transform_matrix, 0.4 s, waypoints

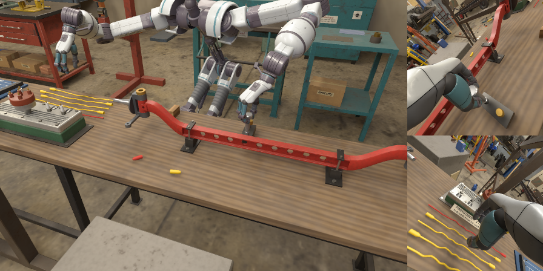R 826 -255 1023, 3 -6 -100, 93 37 0, 55, tips 21 21 153, 30 96 155, 6 96 154. L 548 645 924, 0 0 -100, -98 22 0, 23, tips 22 -31 153, 30 -77 154, 6 -73 155. Base. Camera 1494 1160 1578, -64 -51 -58, -62 78 -1
right matrix: -0.368 0.929 0.028 0.826 0.927 0.369 -0.061 -0.255 -0.067 0.003 -0.998 1.023; gripper: 0.055; thumb: 0.021 0.021 0.153; index: 0.030 0.096 0.155; middle: 0.006 0.096 0.154
left matrix: -0.218 -0.976 0.003 0.548 -0.976 0.218 -0.001 0.645 0.000 -0.003 -1.000 0.924; gripper: 0.023; thumb: 0.022 -0.031 0.153; index: 0.030 -0.077 0.154; middle: 0.006 -0.073 0.155
base: 0.000 0.000 0.000

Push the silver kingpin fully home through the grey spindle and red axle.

right thumb: 0.021 0.020 0.153; index: 0.030 0.095 0.155
left matrix: -0.218 -0.976 0.003 0.548 -0.976 0.218 -0.001 0.645 0.000 -0.003 -1.000 0.925; gripper: 0.000; thumb: 0.023 -0.055 0.147; index: 0.030 -0.063 0.150; middle: 0.006 -0.068 0.152
